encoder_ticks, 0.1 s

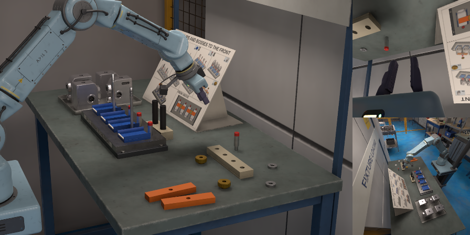R joints -17 42 -11 79 -9 36 5, 742 107 153, 49 -3 -87, 6 100 0, 28. Torso joints 521. Base. Camera -53 -1456 707, 39 86 -33, 91 -41 0
1852,2527,1923,2941,1948,2460,2105,28,521,0,0,2048

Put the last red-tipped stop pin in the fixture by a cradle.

1873,2580,1896,2891,1957,2452,2138,28,521,0,0,2048
